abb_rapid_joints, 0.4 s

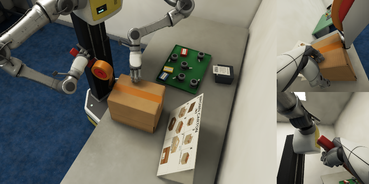R joints 3 83 -61 116 -13 81 76, 190 -261 1163, -66 69 -28, 28 58 77, 0, tips 23 69 116, 23 44 72, 6 41 71, -9 38 66. L joints 67 26 -101 125 15 -71 88, 431 -105 1028, 3 -2 -100, -74 67 -3, 69, tips 12 -8 134, 25 -93 135, 6 -93 135, -11 -94 131. Torso joints 919. Base. Camera 1044 -687 1992, -42 42 -80, 72 69 -1
T_ROB_R: MoveAbsJ [2.6,83.4,-60.7,116.3,-13.4,81.4,75.9], vmax, fine, tool0;
T_ROB_R: g_MoveTo 0.0;
T_ROB_R: Set_thumb [23.2,68.7,115.8];
T_ROB_R: Set_index [22.8,43.8,72.2];
T_ROB_R: Set_middle [6.0,41.2,70.8];
T_ROB_R: Set_ring [-9.3,38.3,66.4];
T_ROB_L: MoveAbsJ [67.4,26.3,-100.7,124.6,15.4,-70.7,87.9], vmax, fine, tool0;
T_ROB_L: g_MoveTo 69.2;
T_ROB_L: Set_thumb [11.6,-7.9,134.0];
T_ROB_L: Set_index [25.0,-93.4,135.4];
T_ROB_L: Set_middle [6.2,-93.2,134.8];
T_ROB_L: Set_ring [-11.2,-94.2,131.1];
Set_torso [919.4];
Set_base [0.0,0.0,0.0];

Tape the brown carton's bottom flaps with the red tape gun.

T_ROB_R: MoveAbsJ [1.8,79.9,-61.0,111.9,-16.8,84.0,70.1], vmax, fine, tool0;
T_ROB_R: Set_thumb [29.3,92.3,94.3];
T_ROB_R: Set_index [22.8,44.5,65.3];
T_ROB_R: Set_middle [5.8,45.6,67.2];
T_ROB_R: Set_ring [-8.8,41.2,57.8];
T_ROB_L: MoveAbsJ [67.5,26.1,-100.8,123.6,17.4,-69.9,87.4], vmax, fine, tool0;
T_ROB_L: g_MoveTo 70.7;
T_ROB_L: Set_thumb [11.7,-7.3,134.0];
T_ROB_L: Set_index [25.1,-94.6,135.5];
T_ROB_L: Set_middle [6.2,-96.2,137.9];
T_ROB_L: Set_ring [-11.2,-94.4,131.1];
Set_base [0.0,-0.2,0.0];
